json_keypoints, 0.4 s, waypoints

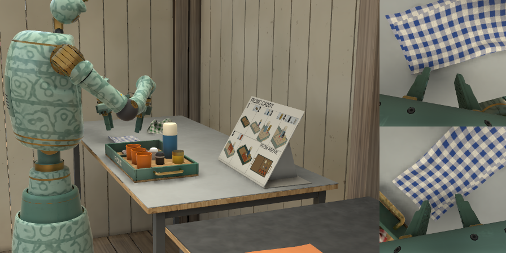R 416 35 78, -17 9 -98, 45 89 0, 45. L 310 163 71, 16 -9 -98, -46 -89 0, 44. Base. Camera -256 -2318 556, 36 91 -19, 93 -37 0
{"right": {"points": [435.8, 24.5, 195.9, 401.3, 6.0, 77.9, 430.4, 64.2, 78.2]}, "left": {"points": [291.0, 172.9, 189.3, 295.3, 134.1, 71.4, 324.6, 191.2, 71.1]}, "base": [0.0, 0.0, 0.000]}

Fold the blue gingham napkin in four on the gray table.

{"right": {"points": [470.4, 102.6, 169.0, 446.4, 70.4, 51.4, 444.9, 135.5, 51.8]}, "left": {"points": [299.3, 100.7, 168.9, 323.8, 68.5, 51.5, 322.9, 132.7, 51.2]}}
